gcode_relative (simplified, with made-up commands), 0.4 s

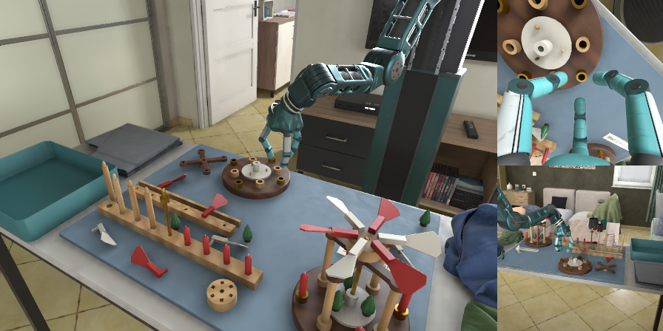R 523 -182 114, -1 -5 -100, -27 96 -4, 41, tips 0 -29 153, 25 14 152, -25 14 153. Base. Camera 1202 250 566, -67 -54 -52, -63 77 1

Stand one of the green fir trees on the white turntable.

G91 G1 X-23.7 Y109.2 Z-4.4 A2.3 B0.4 C19.4 S41.6
